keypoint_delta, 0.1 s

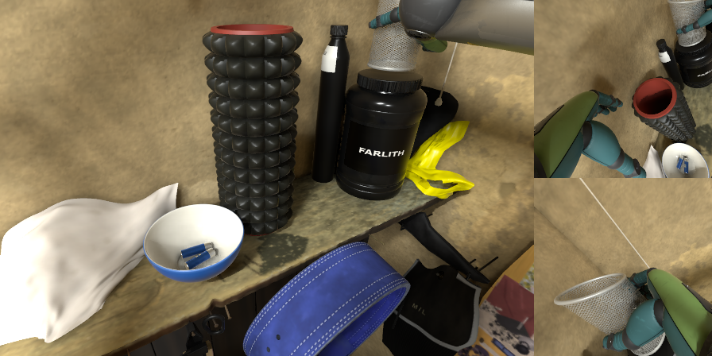R 235 39 587, -25 25 93, 97 1 26, 83, tips 15 0 125, 21 99 126, 4 97 125, -13 97 122, -27 96 106. L -97 -58 389, 0 100 0, -16 0 -99, 96, tips 15 12 123, 21 -106 124, 4 -106 125, -13 -107 122, -28 -104 102. Camera 374, 0 52 85, 100 0 0

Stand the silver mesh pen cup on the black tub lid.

R501513502516498504487498496t501528499i500488502m500493500r500494501l500500500 L500500500
